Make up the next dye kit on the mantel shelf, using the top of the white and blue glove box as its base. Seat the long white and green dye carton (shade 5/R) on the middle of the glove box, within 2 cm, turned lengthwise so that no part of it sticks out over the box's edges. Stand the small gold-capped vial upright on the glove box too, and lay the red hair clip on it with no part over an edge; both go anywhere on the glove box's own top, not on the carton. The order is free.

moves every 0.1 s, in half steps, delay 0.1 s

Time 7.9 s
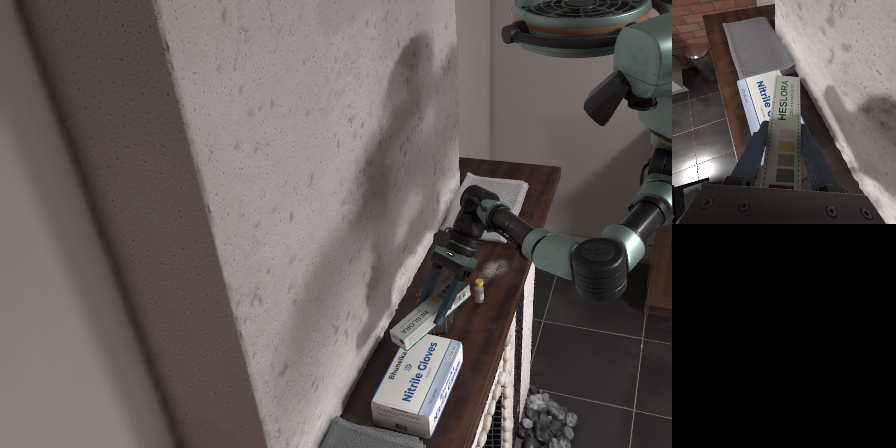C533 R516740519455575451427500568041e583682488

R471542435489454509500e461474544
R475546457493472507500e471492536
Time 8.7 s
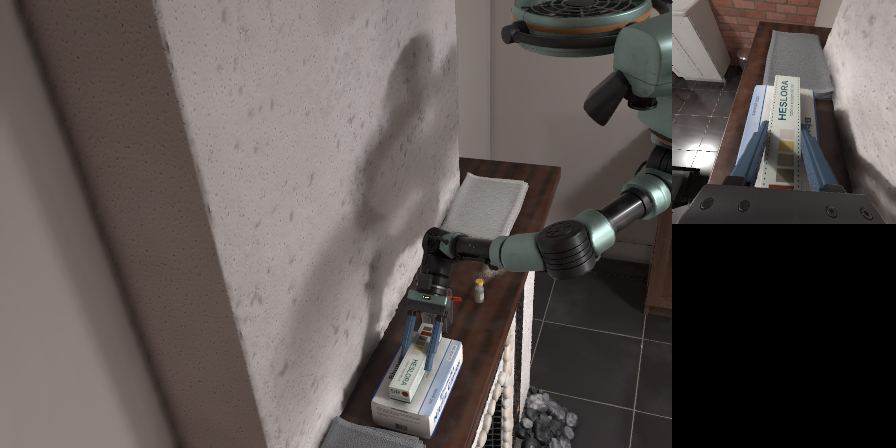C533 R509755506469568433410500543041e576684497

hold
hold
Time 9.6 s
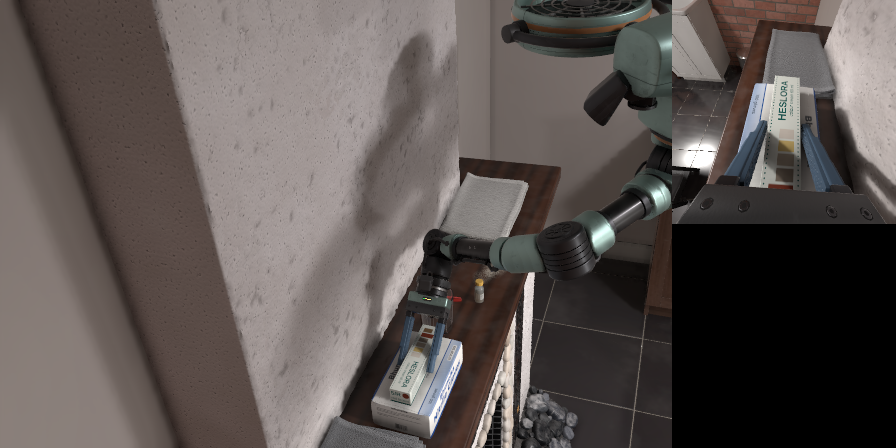C533 R509755507468568434410500543049e576684497

R494464508
R491448521500502500500
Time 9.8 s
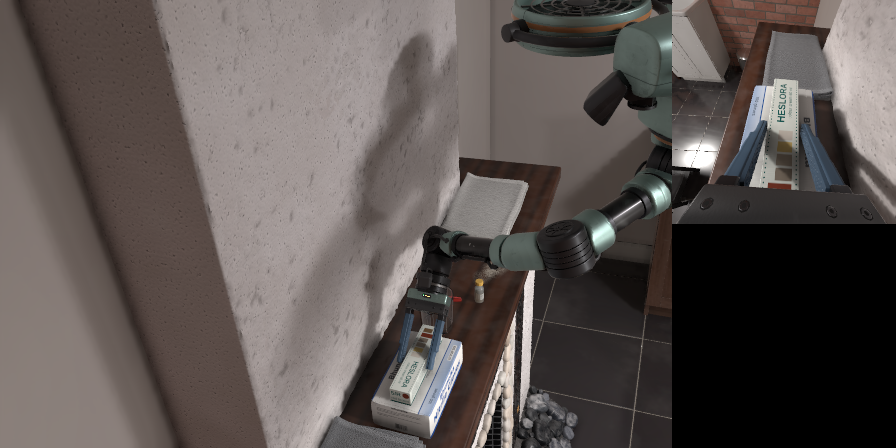C533 R509751507468568434410500543049e576682497

R495454552500512500500
R502470580500524500492
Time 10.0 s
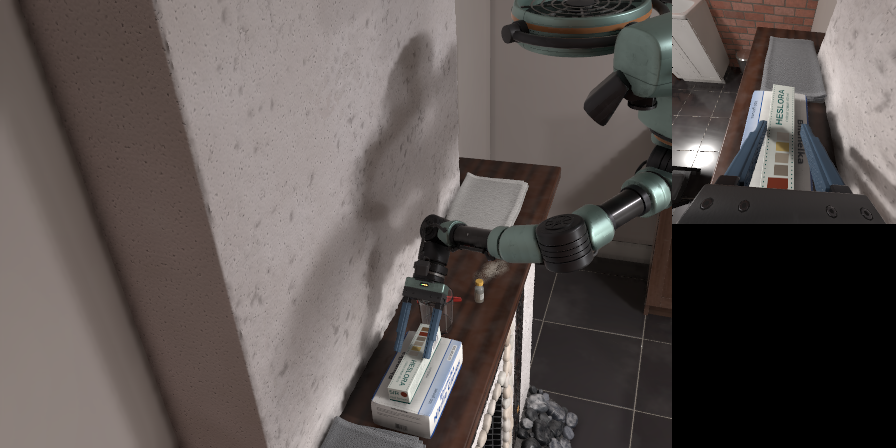C533 R508746513466568435412500547049e575679498

R516482585500532500500
R529490576500536500500
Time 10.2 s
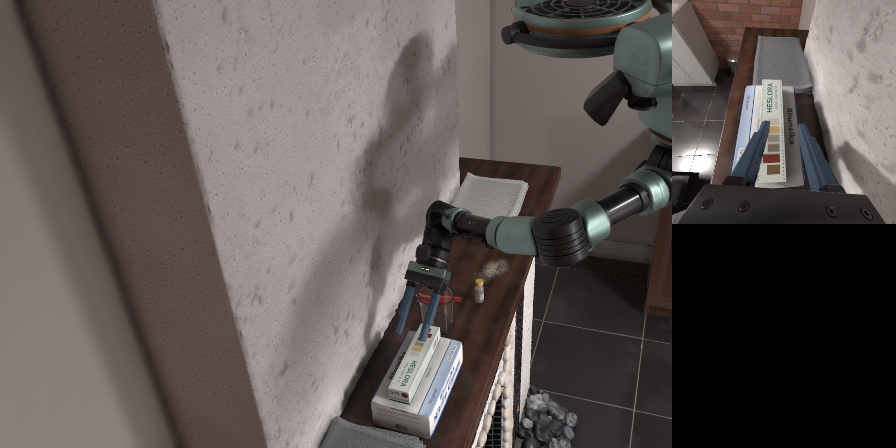C533 R509744522458568440418500557041e574678499

R536496572501536498500
R541500572501536498500
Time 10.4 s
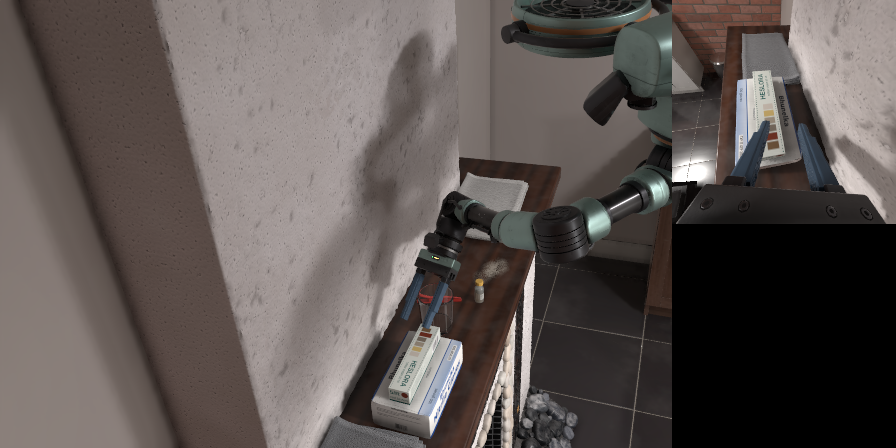C533 R513743530450568446427500568041e574677499

R545502573500536500500
R550504573500536500500
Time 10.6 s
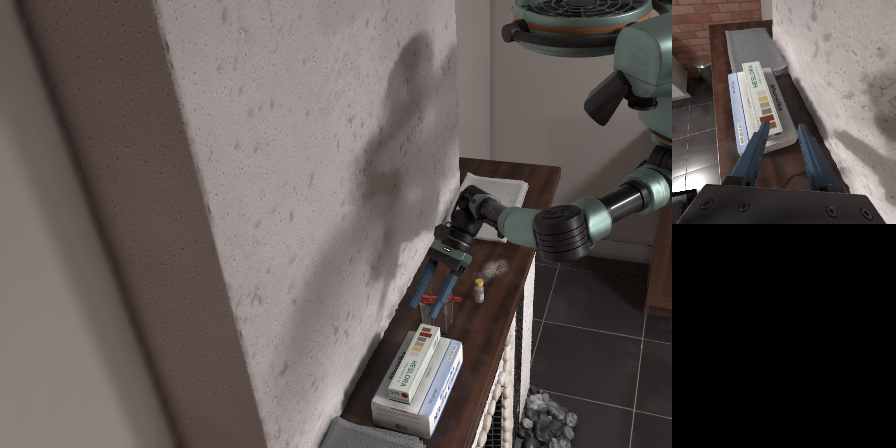C533 R519743539443568454437500578041e574676499

R553504573501536498500
R555506572501536498500e488480518
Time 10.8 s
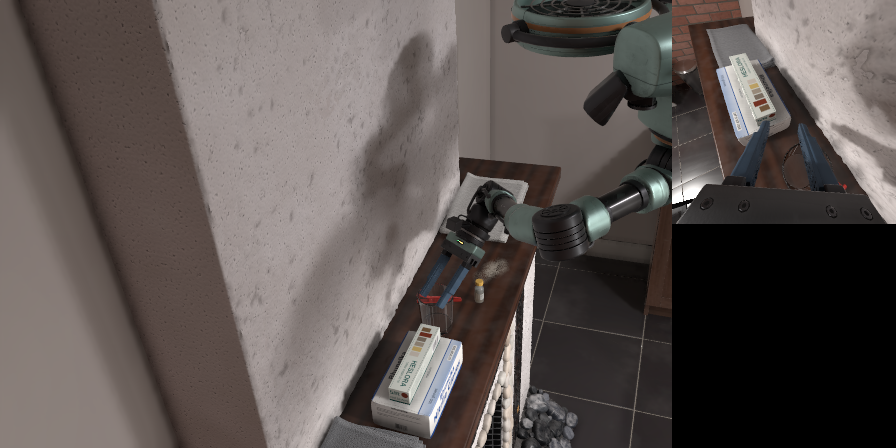C533 R525744547437568463449500586041e574676500

R556508571500534500500e483468529
R558510569500534500500e484482528
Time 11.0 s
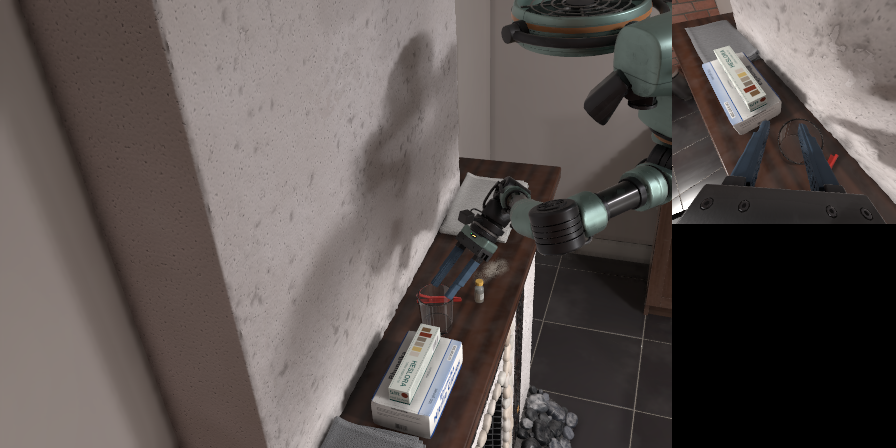C533 R531744555433568471461500592041e572672503

R558510565501536498500e490498522
R559512563501536498500e489502524
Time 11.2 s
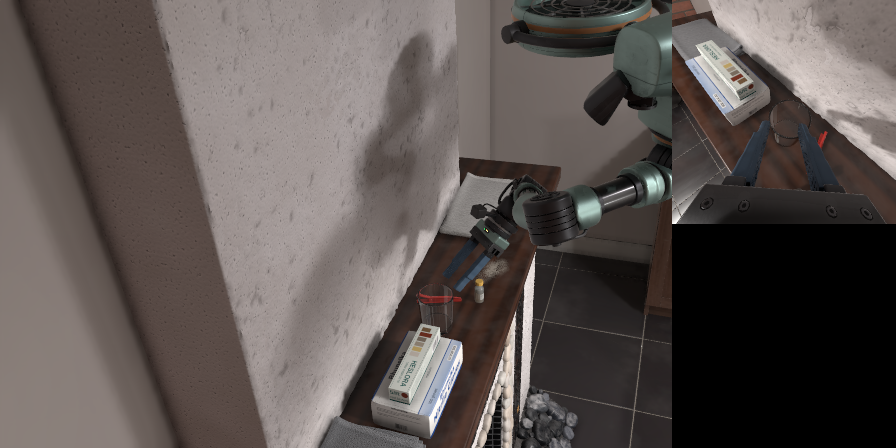C533 R537745562430568481474500597041e571672506

R560514558499536497500
R557516555499536497500
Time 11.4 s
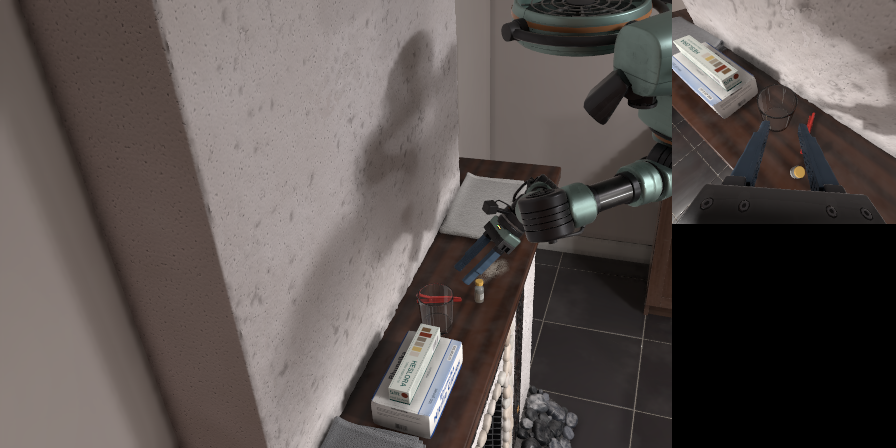C533 R544747569428569491488500599041e569673509

R556520546500532500500
R553522540500526500500
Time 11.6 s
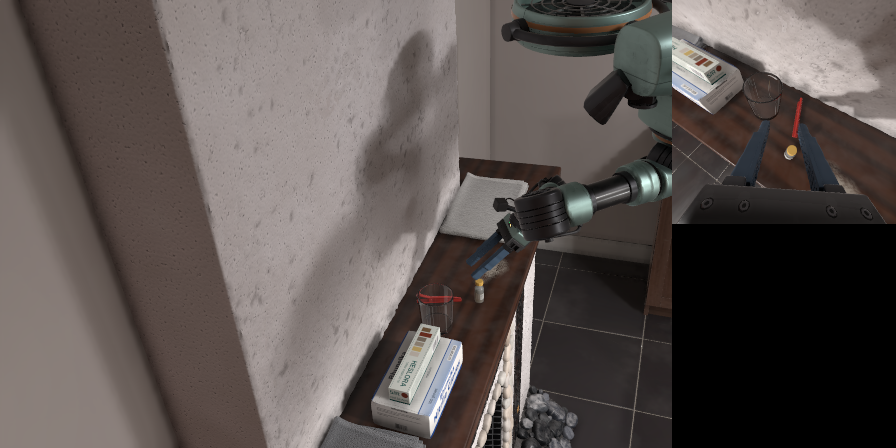C533 R551749574427569500500500600041e568674511

R541520522501516498500
R524518507
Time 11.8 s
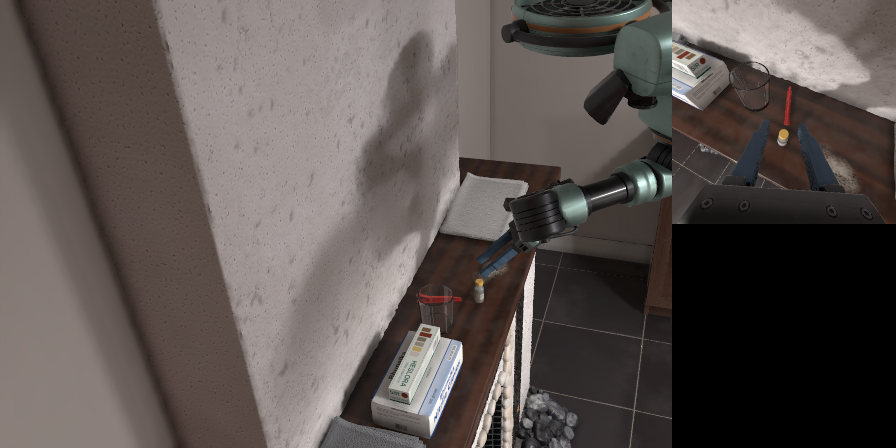C533 R555751577428569505507500600041e568677513

R510512499500502500500
R503504499
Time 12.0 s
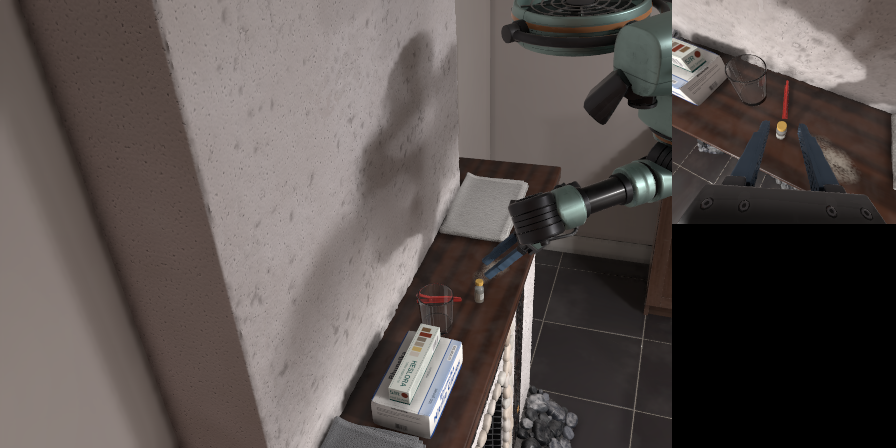C533 R557753577428569506508500600041e567678514

hold
hold
R493516500
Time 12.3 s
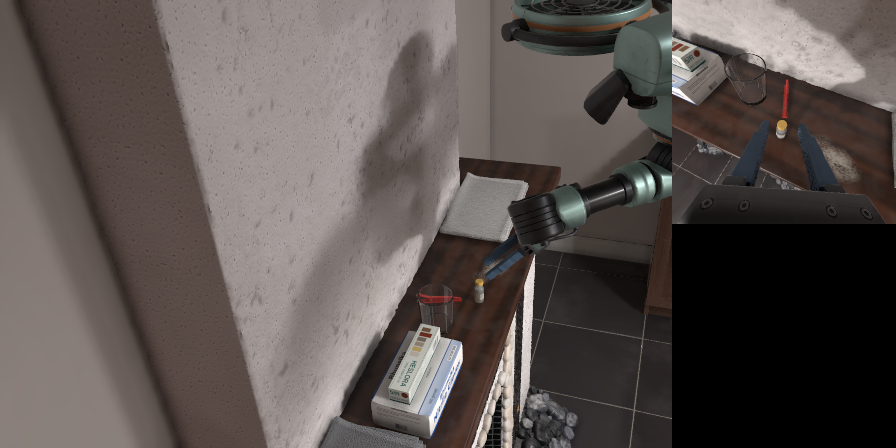C533 R557753577428569506508500600041e567678514

R485534497500500500494e501512503
R481546500e498514506
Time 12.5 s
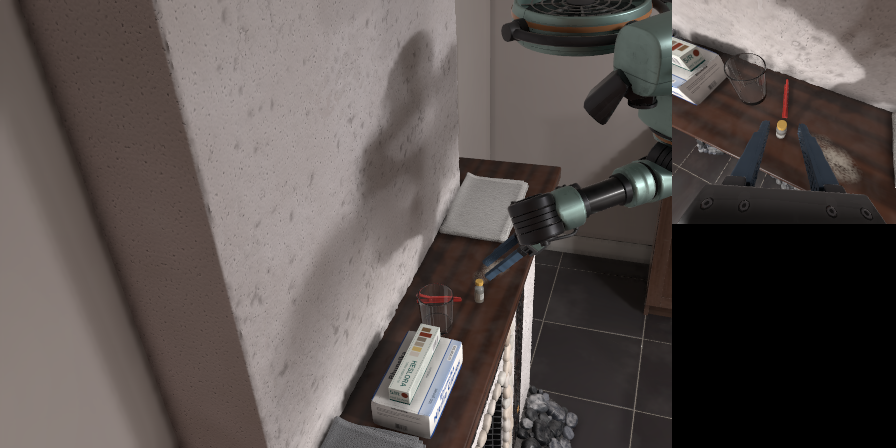C533 R556755577428569506508500600041e567679514

R478550500e497512515
R483544501e493500522
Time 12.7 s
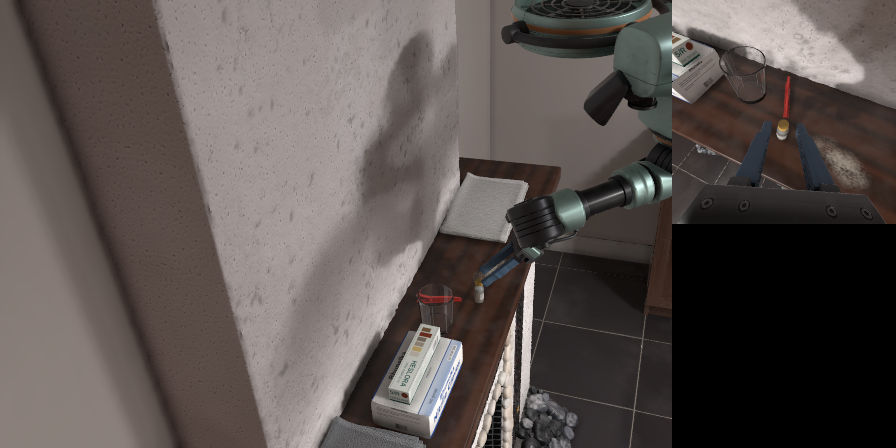C533 R554761577428569506508500600035e567681516

R487532501e491490528
R493518500e494490520
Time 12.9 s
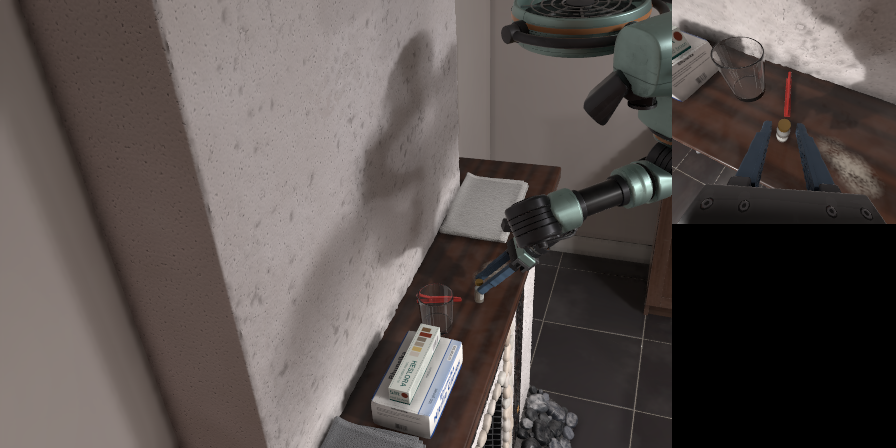C533 R552765577428569506508500600035e566680519

R496510499e497496508
Re499500504
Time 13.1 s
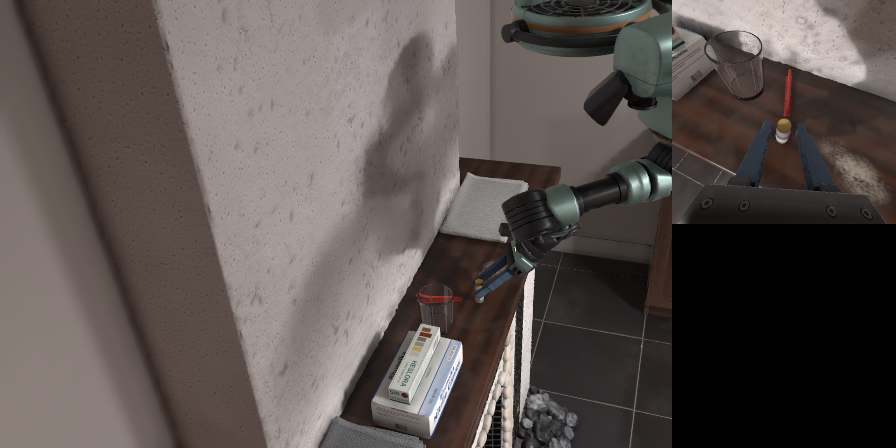C533 R551767577428569506508500600035e566680520

hold
hold
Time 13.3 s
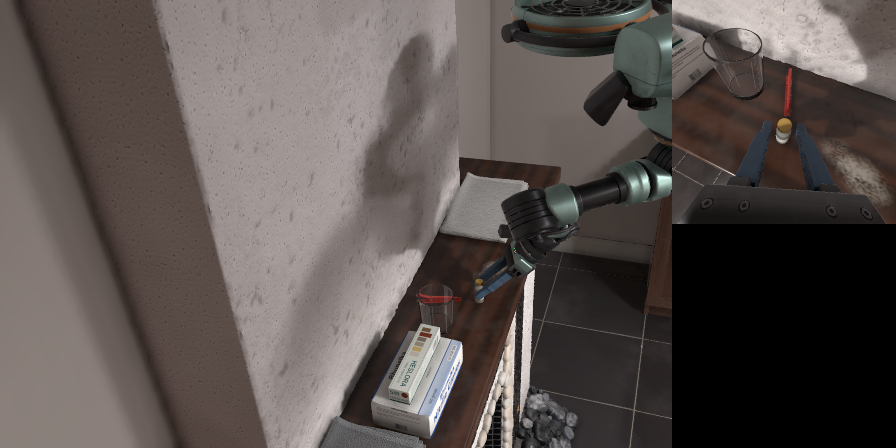C533 R551767577428569506508500600035e566679520

R500500500500500500481
hold
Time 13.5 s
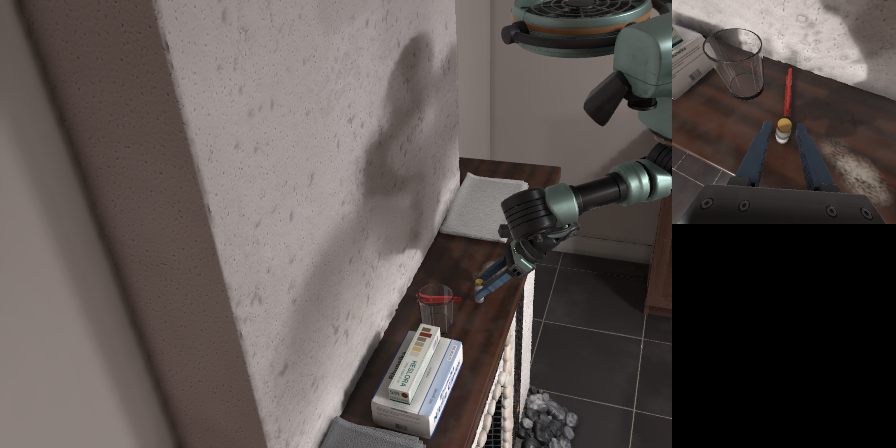C533 R551767577428569506508500600030e566679520

hold
hold
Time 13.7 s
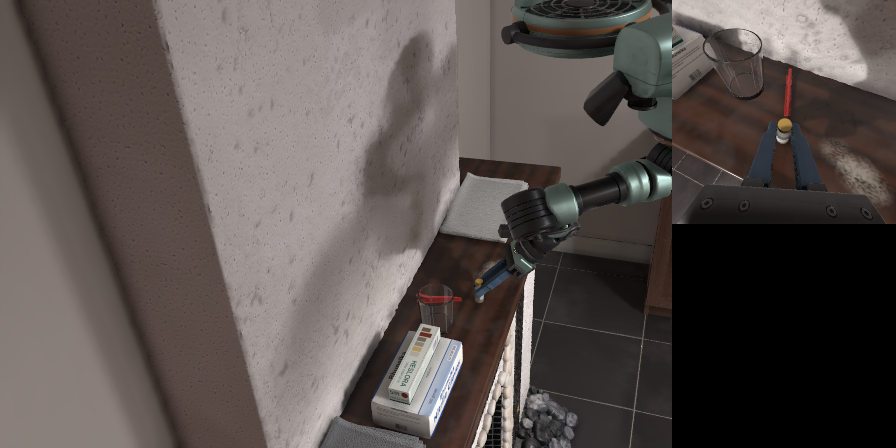C533 R551767577428569506508500600019e566679520

hold
hold
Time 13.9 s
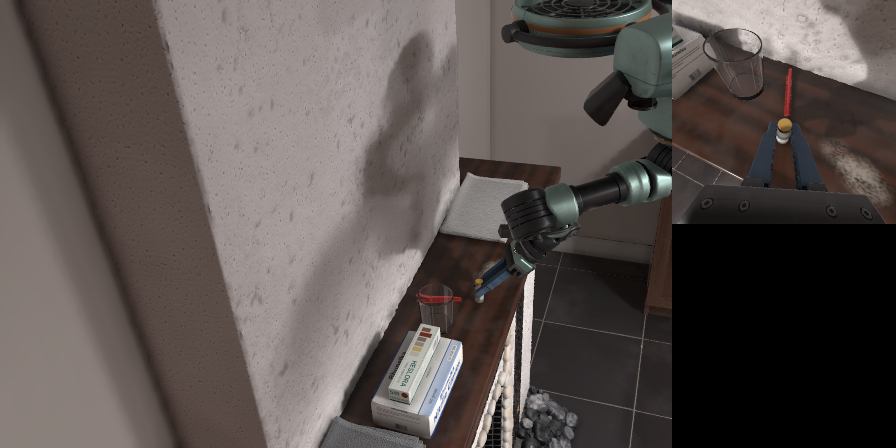C533 R551767577428569506508500600019e566680520

R500492500
R500478500
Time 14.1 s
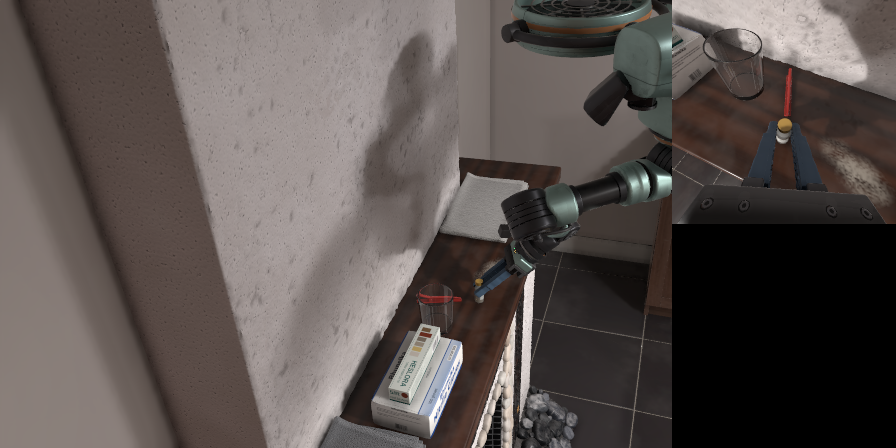C533 R551767577428569506508500600019e566679520

R500452500
R497430498
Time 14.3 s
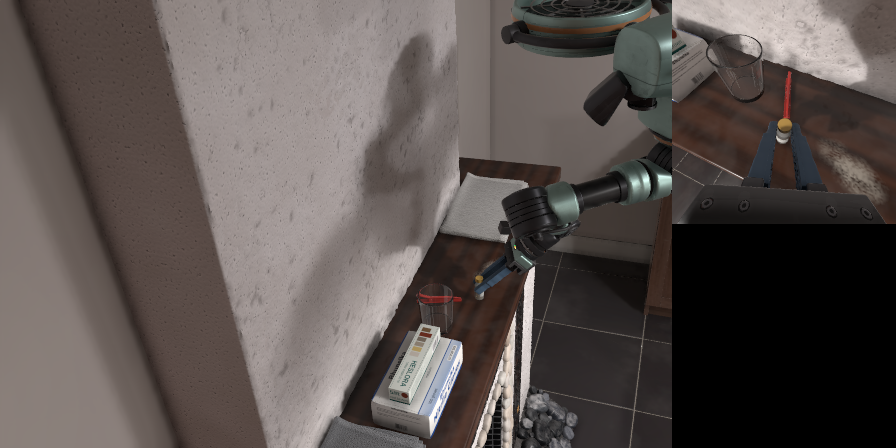C533 R551762577428569506508500600019e566676519

R481416492e511424472
R462414485e521406461
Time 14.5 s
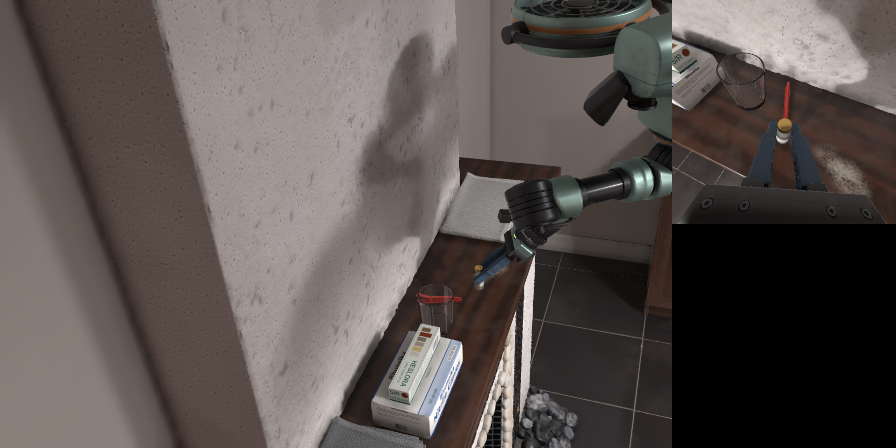C533 R549752576428569506508500600019e567668515

R447426465500502500500e539408437
R437442447500504500500e554434414
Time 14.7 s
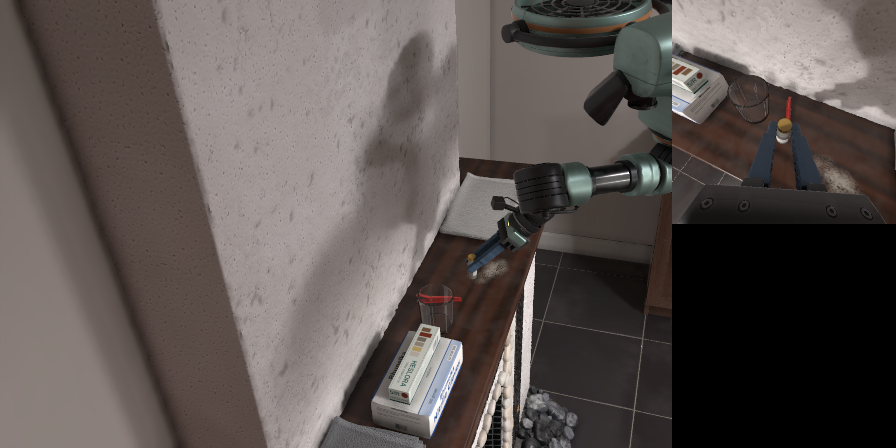C533 R544744573428569506509500600019e571657509

R434456433500504500500e567474395
R434466425500504500500e573496397
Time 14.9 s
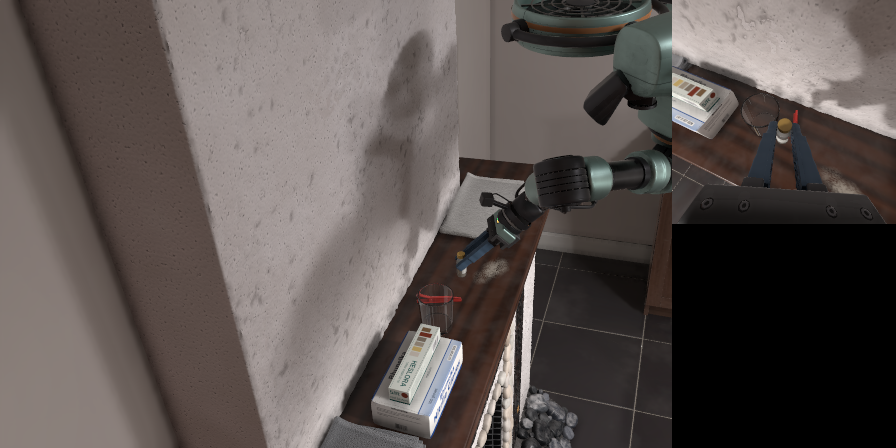C533 R536739566428570507510500599019e578654498

R434476423500504500500e572506409
R433482420500504500500e569512424
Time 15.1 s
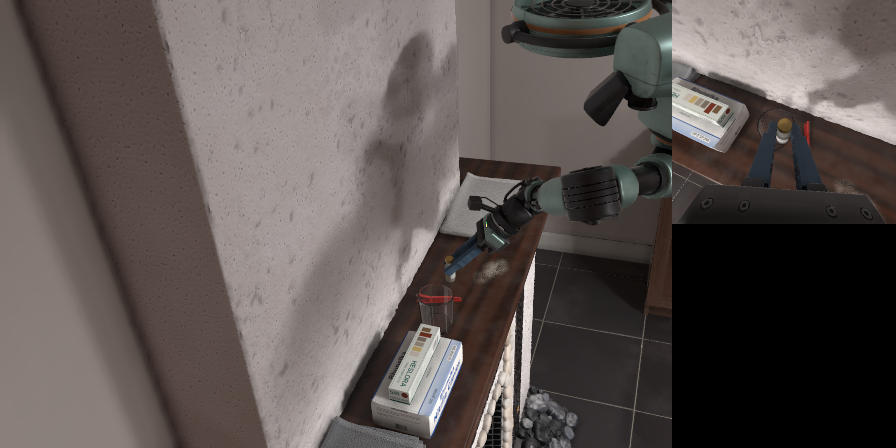C533 R529736557429570508512500599019e586654487

R434486418501504503500e563510441
R435490417501504503500e554498459
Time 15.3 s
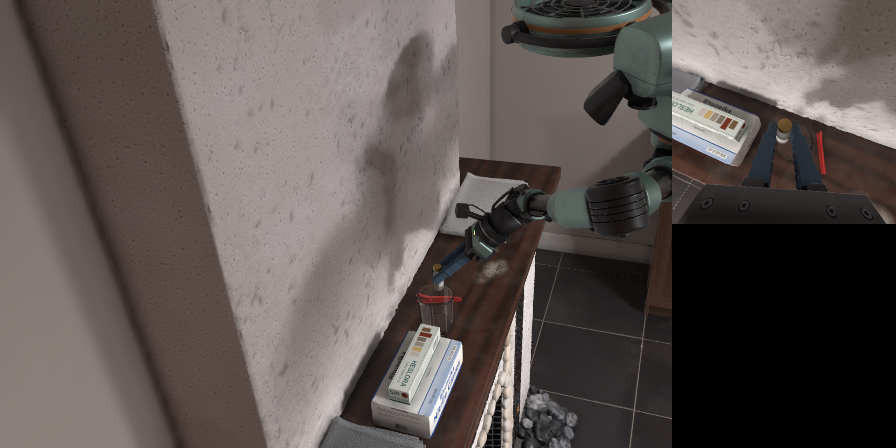C533 R521734548429569510513500599019e594655481

R438498416500504500500e545508465
R439504414500504500500e533510476
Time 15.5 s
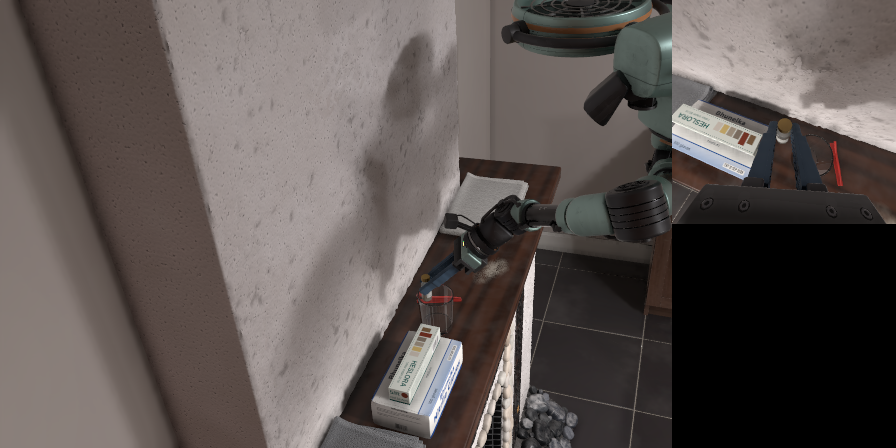C533 R514734538429569511515500599019e599655477

R441510415500504500500
R445516416500504500500
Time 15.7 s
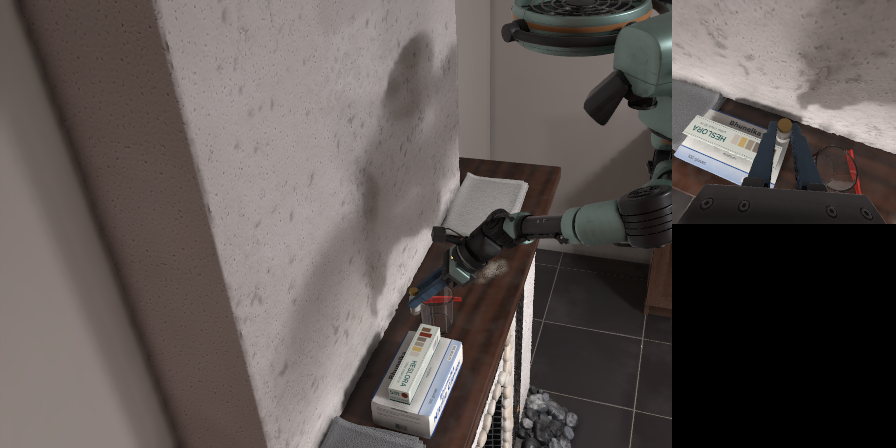C533 R508735529429569512516500599019e601655475

R452526420
R463536433499502502500e496510499
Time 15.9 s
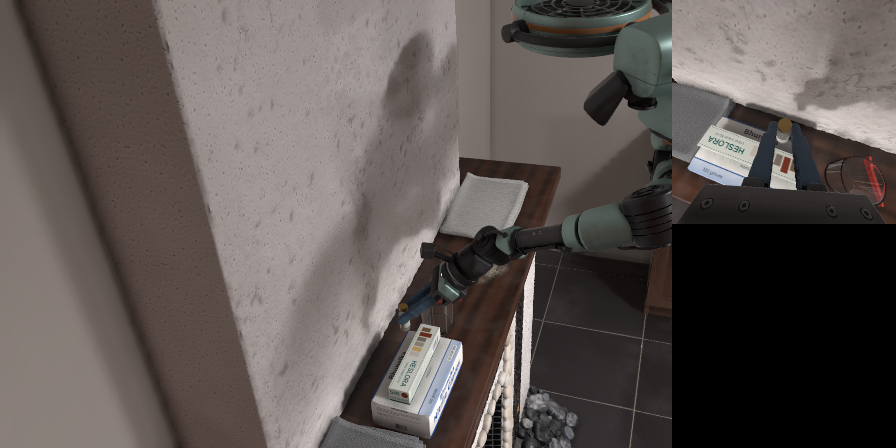C533 R502738520429569513517499598019e601656475

R481544456e491524499
R494548480e494540494
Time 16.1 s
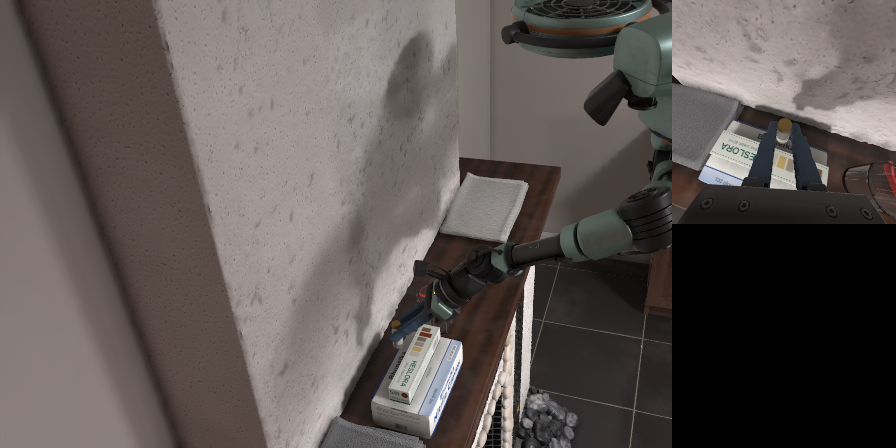C533 R499743514429569513518500598019e600658475

R499542494e497540493
R501532498e499536494
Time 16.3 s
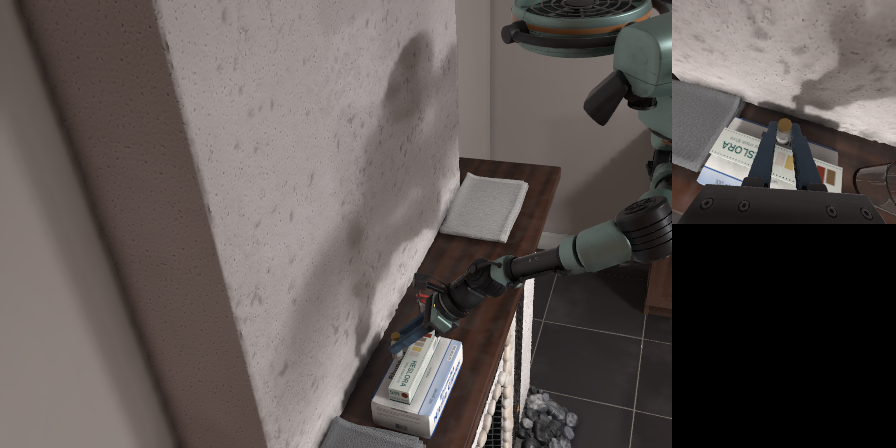C533 R499747514429569513518500598019e600663474

R502522501e501526496
R500512500e502512497
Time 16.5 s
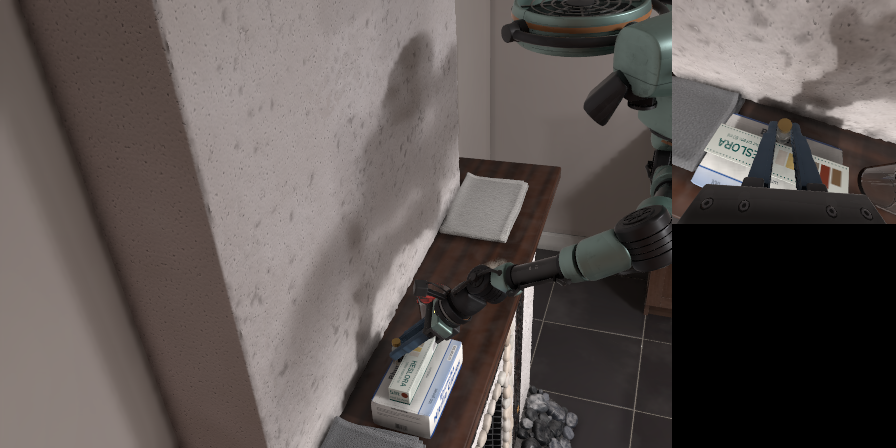C533 R499750514429569513518500598019e600666474

Re500502500
R500502500
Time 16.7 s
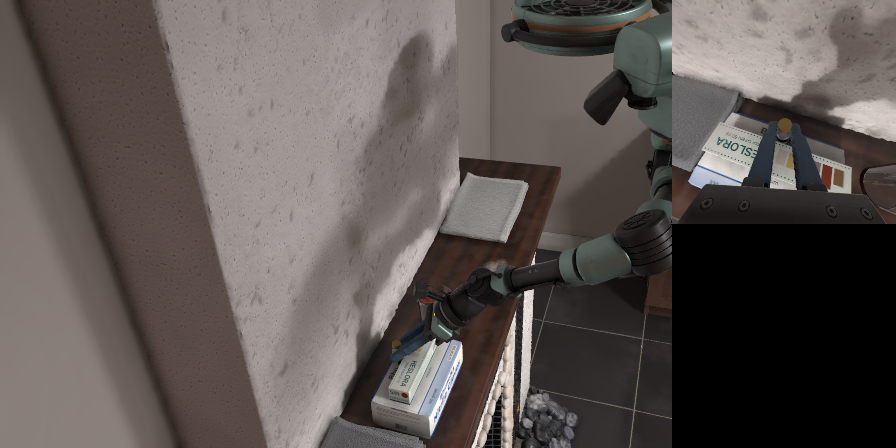C533 R499751514429569513518500598019e600666474

hold
hold
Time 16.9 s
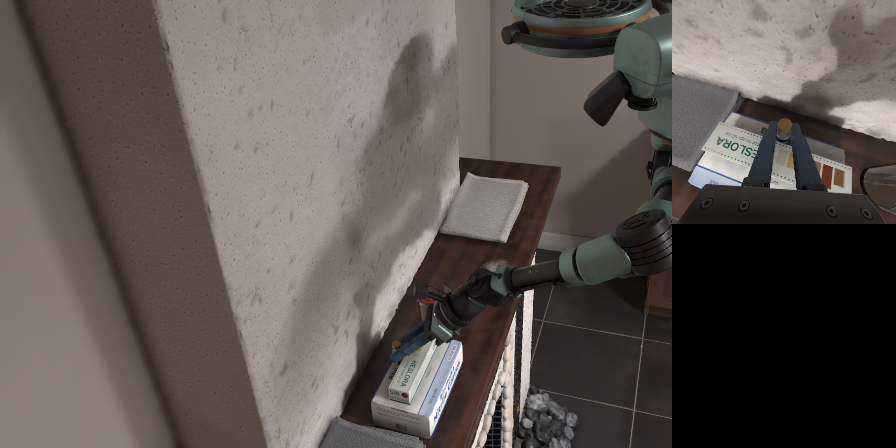C533 R499751514429569513518500598019e600666474

R500502500501500498510
R500502500500500500509
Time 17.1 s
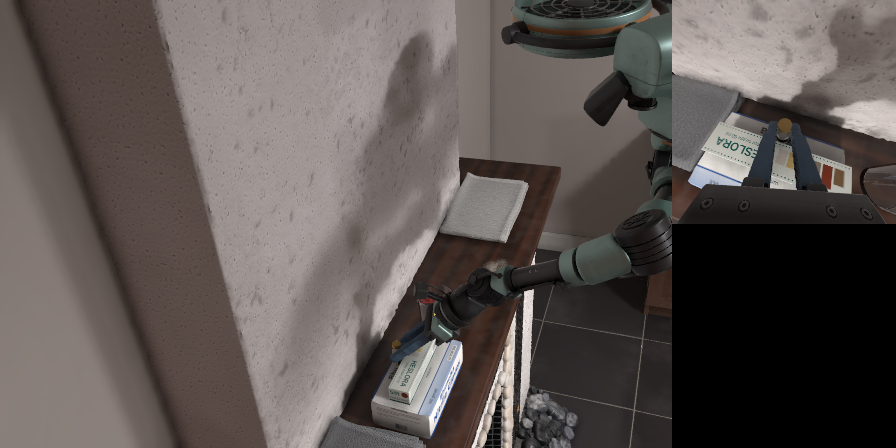C533 R499751514429569513518500598020e600666474

R500500500
hold
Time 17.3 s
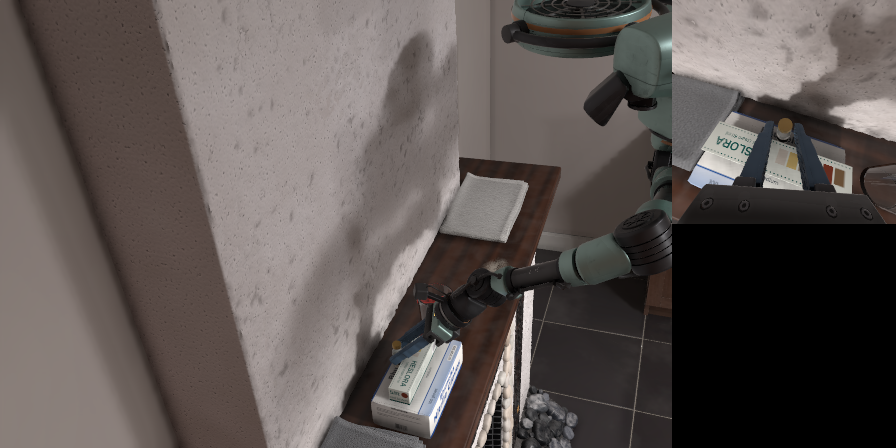C533 R499751514429569513518500598029e600666474

R500496500
R500490500
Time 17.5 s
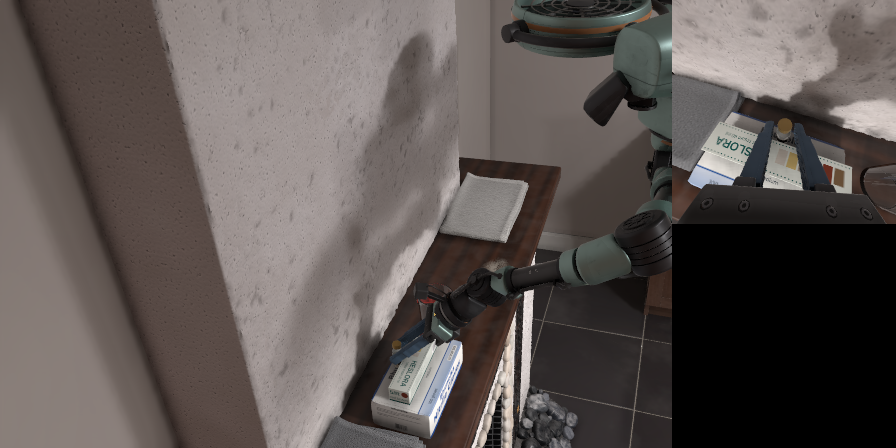C533 R499751514429569513518500598028e600666474

R500472500
R500446500
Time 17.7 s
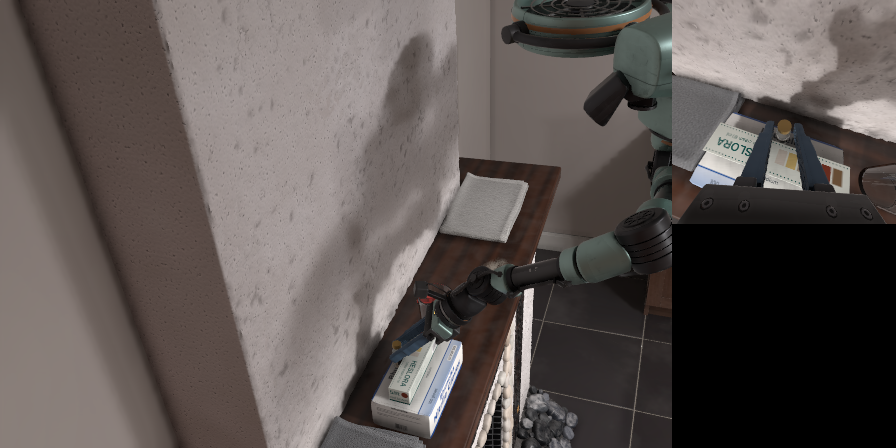C533 R499748514429569513518500598028e600664474

R512438518e514456500
R534448551500498500500e519482493
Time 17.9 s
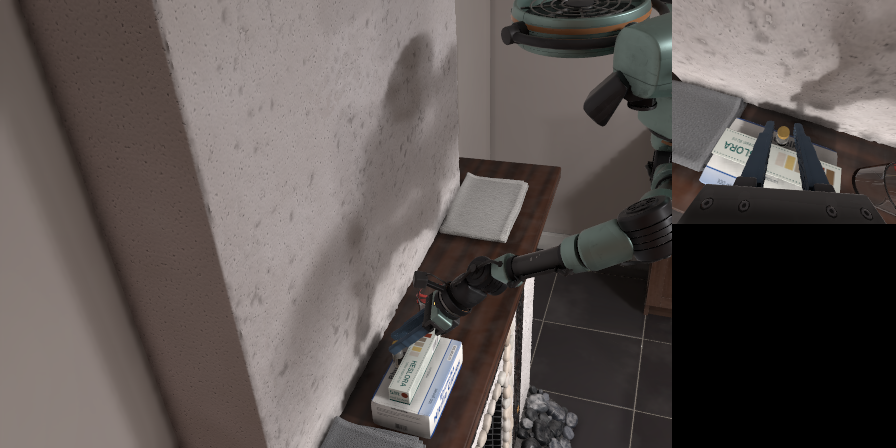C533 R500741515429569513518500598028e602658474

R549466575501496498505e513504492
R554480586500494500500e497516498
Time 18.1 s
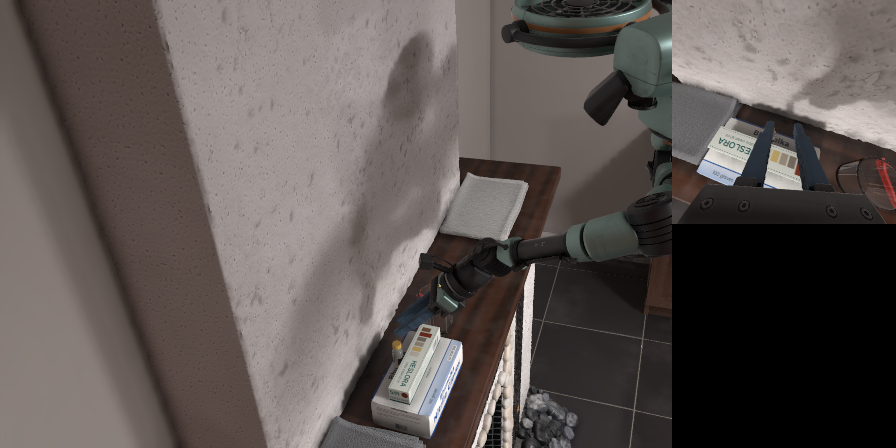C533 R506737523429569512516500599028e604658473

R553492590500494500500
R555498591500494500500
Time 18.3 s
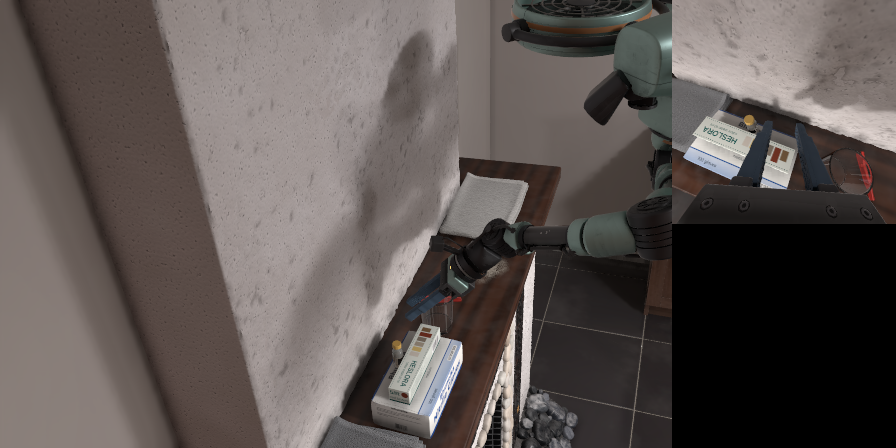C533 R512735533428569510514500599033e602661473

R555504591e460530521
R555508591500496500500e446532534
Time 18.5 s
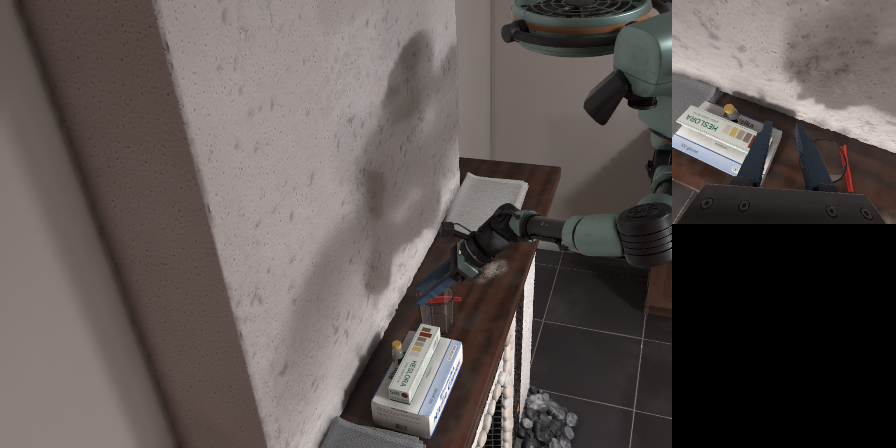C533 R518736543428569509512500599033e597664476

R552512592500494500500e436534542
R550516591500494500500e429536556
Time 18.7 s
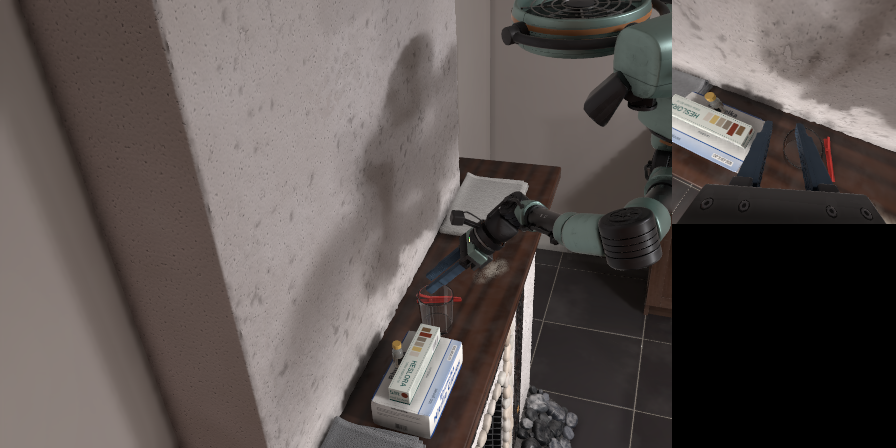C533 R524737554428569508510500599033e590668480

R549524590500494500500
R544532589500494500500
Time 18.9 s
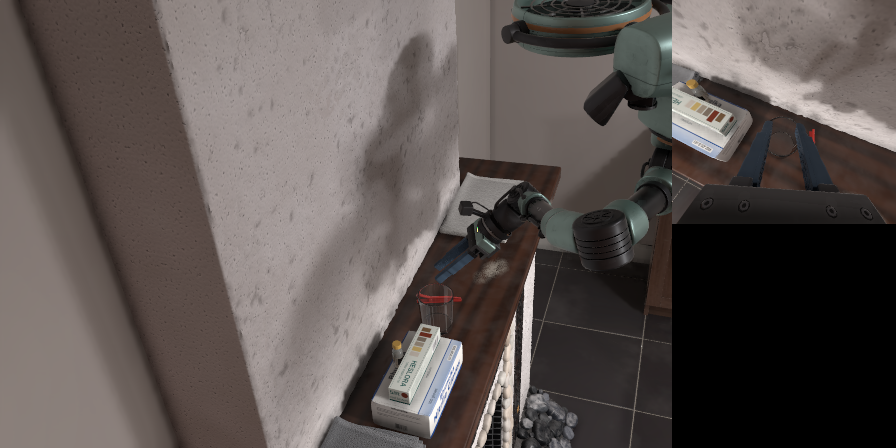C533 R530739564428569506508500600033e582673488

R534546582500494500500
R520564571
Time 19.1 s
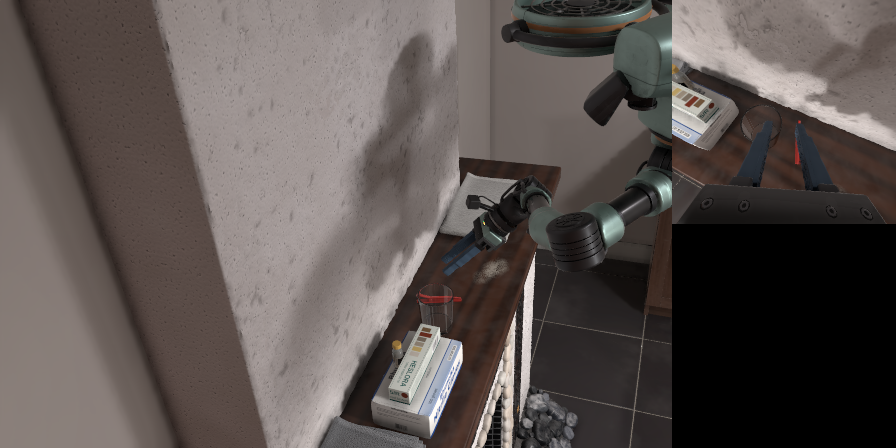C533 R534744573427569504506500600033e575680498

R503574550500498500500e473552563
R485574523e489540538
